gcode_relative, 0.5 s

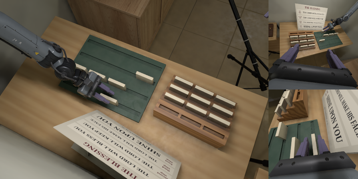R 247 -372 78, 71 30 -64, 39 -92 0, 32. L 438 115 407, -5 -78 -63, -100 2 5, 94. Base. Camera 587 -453 998, -30 19 -94, 66 75 -6

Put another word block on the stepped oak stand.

T1 G91 G1 X0.0 Y0.2 Z-7.6 A0.0 B0.0 C0.0 S23.7
